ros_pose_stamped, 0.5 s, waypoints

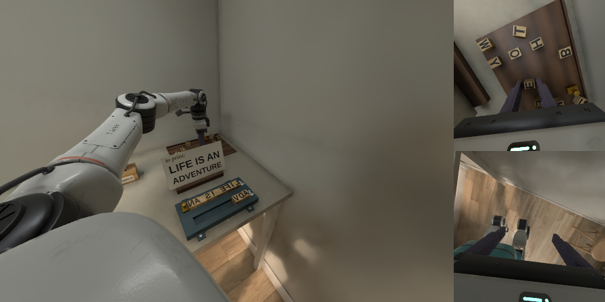R 273 -182 226, 0 0 -100, 0 -100 0, 128. L 503 618 31, 0 0 -100, 47 88 0, 39. Base. Head 45 34. Camera 132 63 454, 58 59 -56, 71 -70 0
right_pose: {position: {x: 0.2727, y: -0.1818, z: 0.2260}, orientation: {x: -1.000, y: 0.000, z: 0.001, w: 0.000}}
right_gripper: {position: 0.1280}
left_pose: {position: {x: 0.5034, y: 0.6183, z: 0.0311}, orientation: {x: 0.244, y: 0.970, z: -0.001, w: 0.001}}
left_gripper: {position: 0.0388}
base: {forward: 0.0000, left: 0.0000, turn_left: 0.000}
head: {pan: 0.791, tilt: 0.590}

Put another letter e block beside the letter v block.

left_pose: {position: {x: 0.5029, y: 0.6182, z: 0.0513}, orientation: {x: 0.240, y: 0.971, z: 0.001, w: 0.001}}
left_gripper: {position: 0.0000}
base: {forward: 0.0001, left: 0.0000, turn_left: 0.000}
head: {pan: 0.789, tilt: 0.589}
